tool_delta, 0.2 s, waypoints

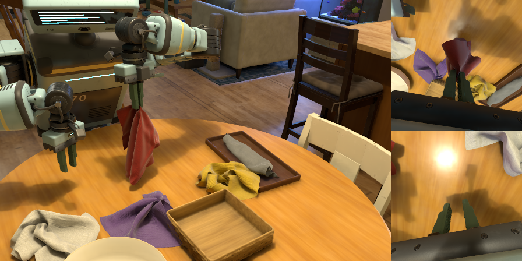R -336 622 934, 1 100 0, -50 0 -87, 24. L -147 462 1027, 7 99 -12, 64 5 76, 6. Base. Camera 717, 2 47 88, 100 -5 0

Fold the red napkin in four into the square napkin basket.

R500500500 L500500500500500500499 B499531500
